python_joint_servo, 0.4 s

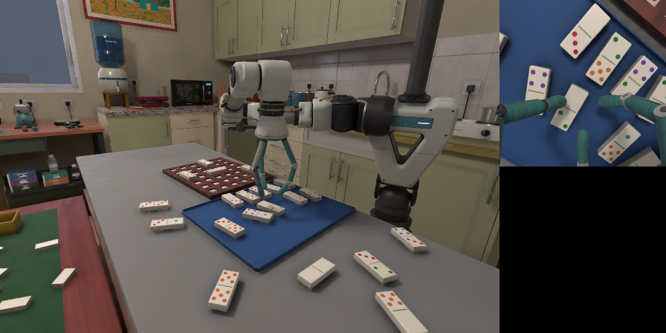R joints 92 68 -59 115 -85 111 54, 463 -291 59, -1 0 -100, -99 13 1, 47, tips 0 -31 199, 26 15 199, -26 15 199. Torso joints 179. Base. Camera 1035 11 330, -80 -52 -30, -55 84 2
arm.servo_j([1.611, 1.191, -1.033, 2.004, -1.485, 1.936, 0.938])
arm.gripper.move(0.047)
arm.move_thumb(0.000, -0.031, 0.199)
arm.move_index(0.026, 0.015, 0.199)
arm.move_middle(-0.026, 0.015, 0.199)
torso.move(0.179)
base.move(0.000, 0.000, 0.000)

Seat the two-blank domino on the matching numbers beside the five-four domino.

arm.servo_j([1.622, 1.165, -1.099, 2.012, -1.510, 1.878, 0.960])
arm.move_thumb(0.000, -0.030, 0.199)
